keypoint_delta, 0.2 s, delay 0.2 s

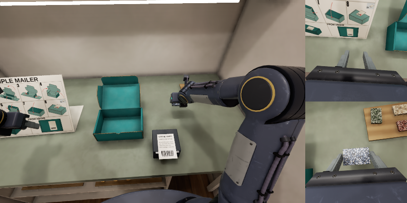R 147 547 531, -1 81 58, 100 0 1, 79. L -472 446 297, -3 91 41, 100 0 6, 40. Base. Head -4 46. Camera 1505, 0 72 69, 100 0 0

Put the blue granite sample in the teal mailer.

R406488423515501497476502501 L500500500 B500500500
